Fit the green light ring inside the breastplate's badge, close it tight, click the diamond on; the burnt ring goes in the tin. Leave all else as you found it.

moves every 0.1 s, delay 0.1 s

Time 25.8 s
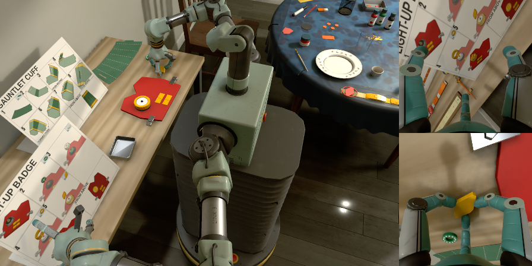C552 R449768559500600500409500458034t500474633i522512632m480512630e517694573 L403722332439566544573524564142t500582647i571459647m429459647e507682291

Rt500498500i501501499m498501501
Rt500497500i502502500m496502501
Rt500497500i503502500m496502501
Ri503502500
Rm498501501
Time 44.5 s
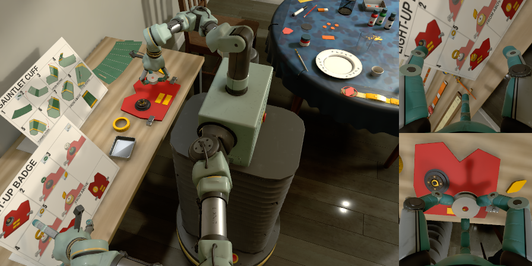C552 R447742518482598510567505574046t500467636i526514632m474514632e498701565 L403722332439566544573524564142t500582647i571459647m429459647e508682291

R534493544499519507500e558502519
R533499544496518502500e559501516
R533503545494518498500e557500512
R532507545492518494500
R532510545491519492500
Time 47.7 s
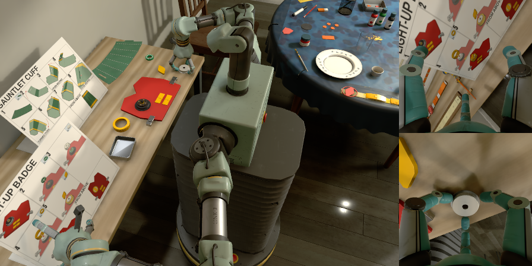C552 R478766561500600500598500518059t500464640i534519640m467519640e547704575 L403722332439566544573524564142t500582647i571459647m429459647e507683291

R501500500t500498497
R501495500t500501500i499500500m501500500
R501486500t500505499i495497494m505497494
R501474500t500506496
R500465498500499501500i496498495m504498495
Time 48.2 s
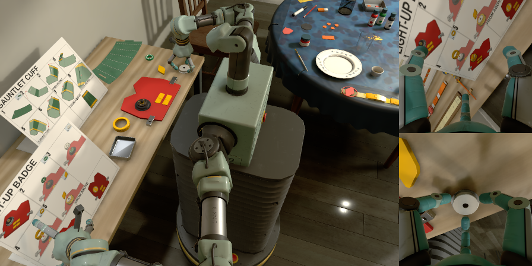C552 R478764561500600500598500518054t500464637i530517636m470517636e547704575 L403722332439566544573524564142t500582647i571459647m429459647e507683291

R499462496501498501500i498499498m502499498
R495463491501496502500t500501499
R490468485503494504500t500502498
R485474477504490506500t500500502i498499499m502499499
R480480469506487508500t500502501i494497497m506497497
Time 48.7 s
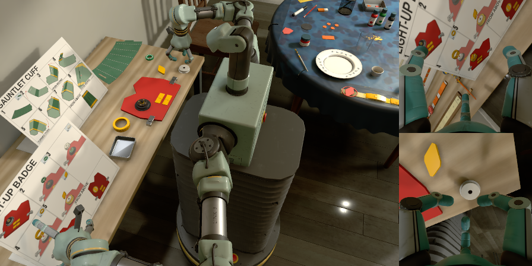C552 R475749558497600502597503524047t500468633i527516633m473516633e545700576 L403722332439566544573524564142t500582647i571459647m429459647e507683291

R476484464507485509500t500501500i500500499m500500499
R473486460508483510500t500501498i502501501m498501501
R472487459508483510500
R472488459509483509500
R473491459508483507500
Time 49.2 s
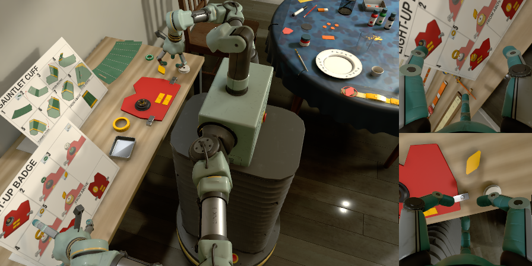C552 R464743542481598511588512546046t500469633i527515633m473516633e533701575 L403722332439566544573524564142t500582647i571459647m429459647e507683291

R472493459507483504500
R472498459504483499500
R471502460502483495500
R471506460500483491500
R471508460498482489500
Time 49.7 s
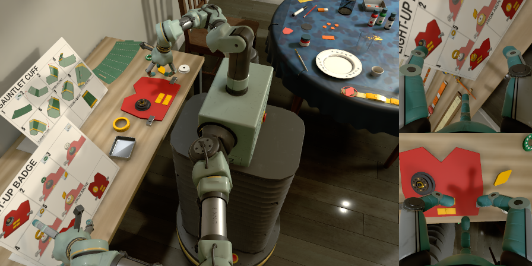C552 R451742524477597513573508568046t500469633i527516633m473516633e510702570 L403722332439566544573524564142t500582647i571459647m429459647e507683291

R471509460497482488500
R471510461496482488500
R472512463495484489500
R475514467495485490500
R480515473496488492500
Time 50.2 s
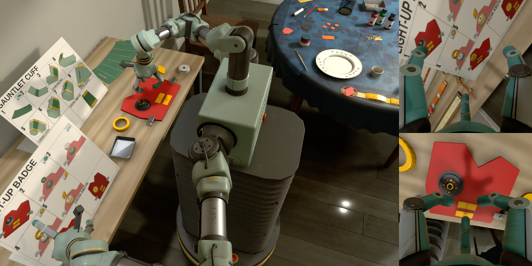C552 R439747506493600504554500584046t500469633i527516633m473516633e487704559 L403722332439566544573524564142t500582647i571459647m429459647e507683291

R486515480497491495500
R492513488498494497500
R497511494
R500508498
R501505500
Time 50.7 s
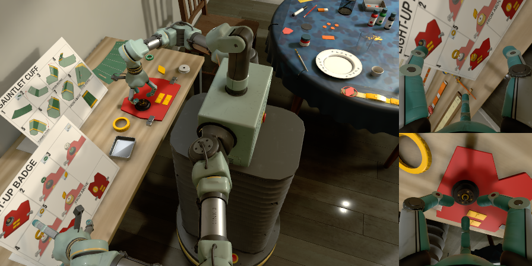C552 R434753499500600500544500590046t500469633i527516633m473516633e479709551 L403722332439566544573524564142t500582647i571459647m429459647e508682291

R501503501
hold
hold
hold
R501502501
R501505500
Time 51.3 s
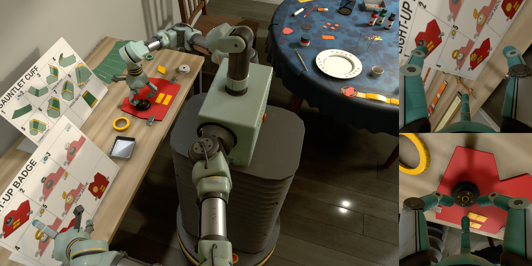C552 R434754499500600500544500590046t500469633i527516633m473516633e479711551 L403722332439566544573524564142t500582647i571459647m429459647e508683291

R501511500
R501515500
R501517501
R501515501
R501511501
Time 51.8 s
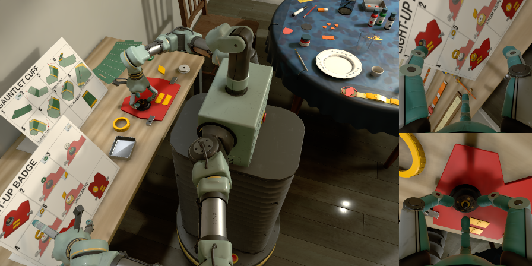C552 R434760499500600500544500590046t500469633i527516633m473516633e480715550 L403722332439566544573524564142t500582647i571459647m429459647e507683291

R501507500
hold
hold
hold
Rt500507500i495497500m504497500
Rt500509500
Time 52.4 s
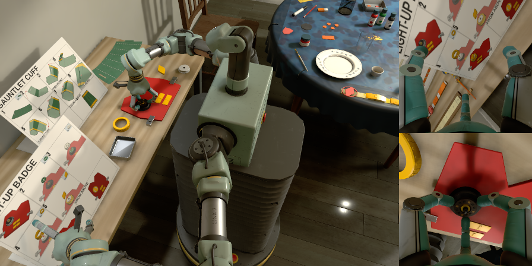C552 R434763499500600500544500590046t500469633i527516633m473516633e480718550 L403722332439566544573524564142t500582647i571459647m429459647e507683291

Rt500506500m504497500
Rt500499500i499500500m501500500
Rt500501498i496497498m504498498
Rt500505497i492495496m508496496
R501500501t500507496i490494494m510494494
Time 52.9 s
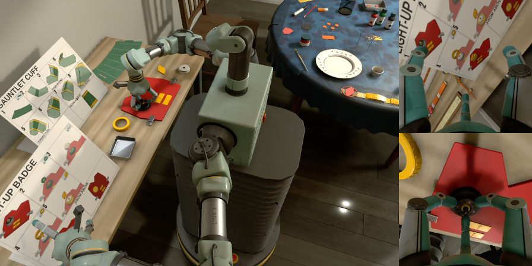C552 R434763499500600500544500590038t500474633i523513633m476514633e480718550 L403722332439566544573524564142t500582647i571459647m429459647e507683291

Ri491495495m509495495
Rm508495496
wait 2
R501496501
R501493501
R501486501
R502479500
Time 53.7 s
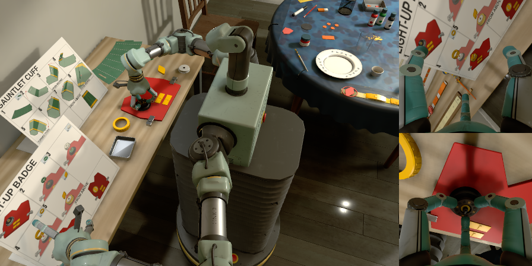C552 R433762499500600500544500590036t500475632i523513632m477513632e480718550 L403722332439566544573524564142t500582647i571459647m429459647e507683291

R501471497500501500500
R500468492500503500500
R497470482500507500500
R495477472500510500500
R492485459500515500500
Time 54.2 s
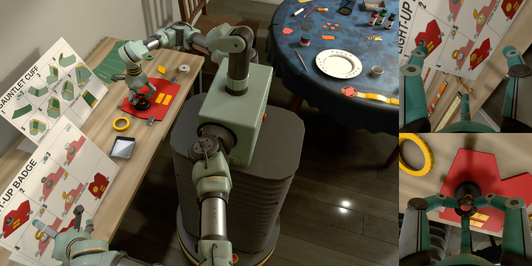C552 R433752497500600500547500588036t500475632i523513632m477513632e477708550 L403722332439566544573524564142t500582647i571459647m429459647e508683291

R490491450500518500500
R489495444499521500500e467489460
R488497442499522500500e467491455
R488499440499522500500
R488499440500522501500
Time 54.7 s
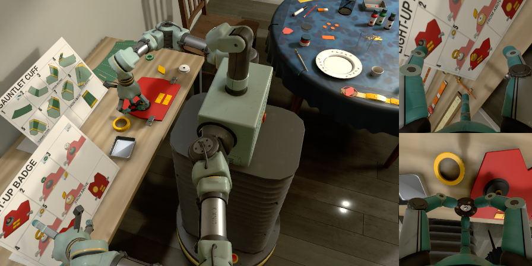C552 R429748475501600500569500573036t500475632i523513632m477513632e464700535 L402722332439566544573524564142t500582647i571459647m429459647e507682291

R489499440500522501500
R489500442500521501500
R490504448500519500500
R492510456499516500500
R494516468499512501500
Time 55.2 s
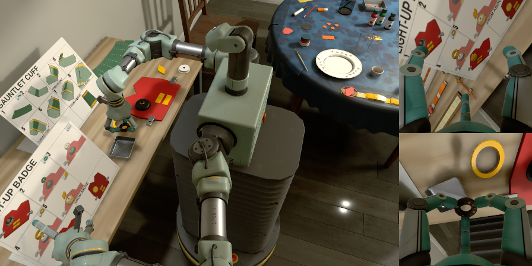C552 R423749450501600501588499547036t500475632i523513632m477513632e453695513 L403722332439566544573524564142t500582647i571459647m429459647e508682291

R497521479499508501500
R499520489m507494496
R501517496500502500500
hold
R501504501
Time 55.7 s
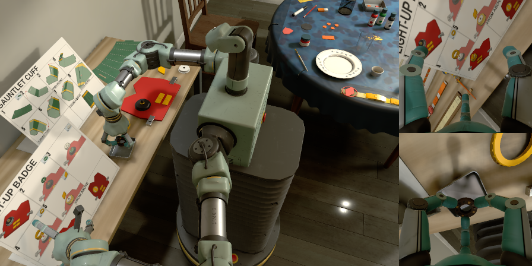C552 R421757440500600500593500536036t500475632i523513632m477513632e451700504 L403722332439566544573524564142t500582647i571459647m429459647e508682291

hold
hold
hold
R501499500
R501501500
R500504500
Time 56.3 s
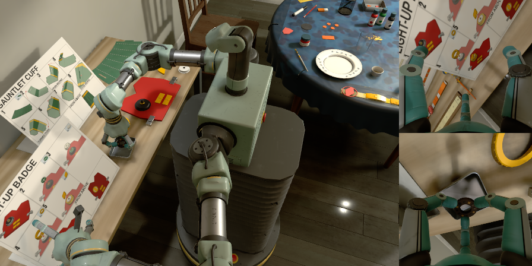C552 R421758440500600500593499536036t500475632i523513632m476513632e451701504 L403722332439566544573524564142t500582647i571459647m429459647e508682291

R500506500
R500508500
R500509499
R500508500
R500505500t500505498i494496497m506496497
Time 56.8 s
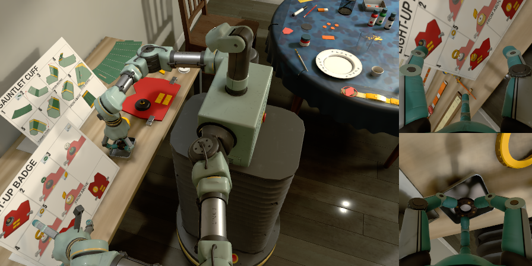C552 R421762440501600500593499536036t500475632i523513632m476513632e451704504 L403722332439566544573524564142t500582647i571459647m429459647e508682291

Rt500502499i498499499m502499499
R501498500t500499500i501500500m499500500
Rt500498500i502501500m498501500
Rt500497500i503502500m497501500
Rt500497500m498501500
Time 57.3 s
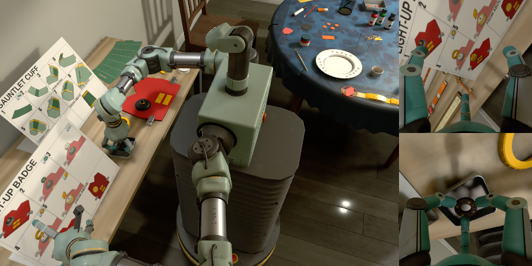C552 R421763440500600500593499536040t500473632i525514632m475514632e451705503 L403722332439566544573524564142t500582647i571459647m429459647e508682291

Rm499501500
Rt500498500
Rt500497501i502501501m498502501
R502494501m498502502
R502487501t500498501i502501501
R502476503500500501500i501501501e499487501
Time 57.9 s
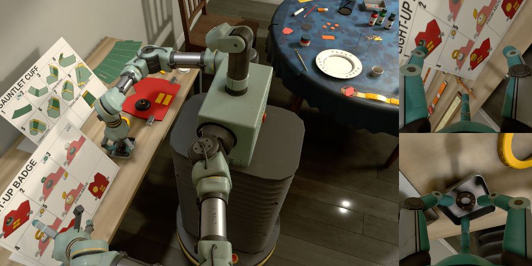C552 R421761440501600500593499536049t500468633i528516633m471516634e451703503 L403722332439566544573524564142t500582647i571459647m429459647e508682291

R502468506500500502500
R503465514500500505500
R504467525500499508500
R507473539500499512500
R509479551501499515500
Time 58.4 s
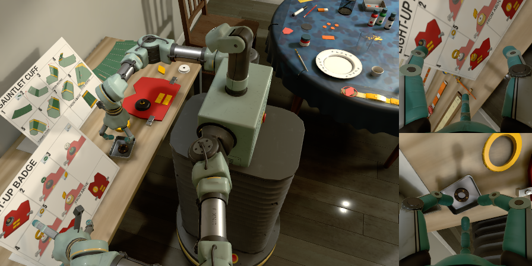C552 R421749445494600500593506536050t500467634i528516634m471516634e452696508 L403722332439566544573524564142t500582647i571459647m429459647e508682291

R510484560501499517500
R511486564501498519500
R511487566501498519500e538510562 Le497500500
R511488566502498518500e543514560
R511490566503499516500e546515555
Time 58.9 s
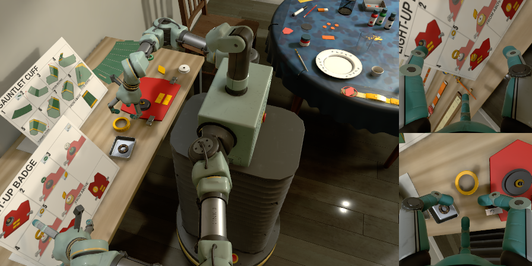C552 R424742471467594500587530539050t500467634i528516634m471516634e464695535 L403722332439566544573524564142t500582647i571459647m429459647e508682291

R510492566505499513500e547513549
R510494566506500508500e547512544
R509496566507500504500
R509497566508500501500
R509498566509500499500
